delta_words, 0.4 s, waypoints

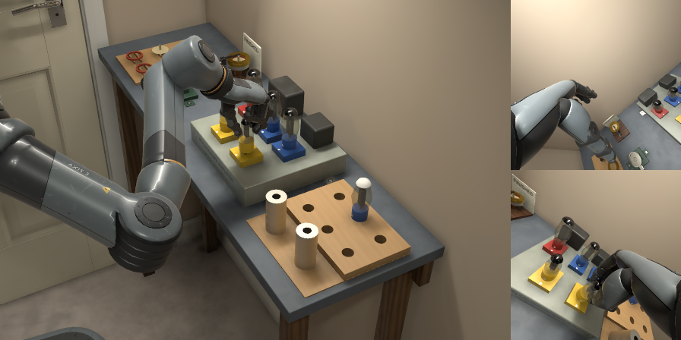R -18 788 1112, 4 100 4, 88 -5 47, 19, tips 16 30 123, 25 66 125, 6 64 125, -14 43 56. L -118 499 1395, 0 100 0, -93 0 -37, 96, tips 17 13 122, 29 -106 123, 6 -107 125, -18 -107 121. Camera 898, 0 63 78, 100 0 0

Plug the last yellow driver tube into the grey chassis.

R left 1 down 14 close 15t503525491i499486496m500488495r500500500 L right 0
